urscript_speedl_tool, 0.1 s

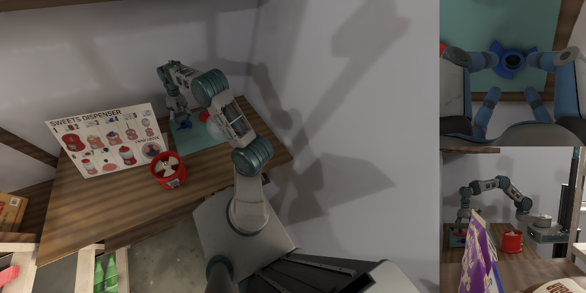R -227 614 626, 0 100 0, -92 0 39, 62, tips 0 -41 158, 40 0 157, 0 41 157, -40 0 157. Base. Camera 707, 0 83 56, 100 0 0

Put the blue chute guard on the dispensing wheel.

speedl(in_tool([0.002, 0.005, 0.100, 0.00, 0.00, 0.00]), a=5)
rq_move(155)
set_thumb([0.000, 0.000, 0.000])
set_index([0.000, 0.000, 0.000])
set_middle([0.000, 0.000, 0.000])
set_ring([0.000, 0.000, 0.000])
set_base([0.000, 0.000, 0.00])
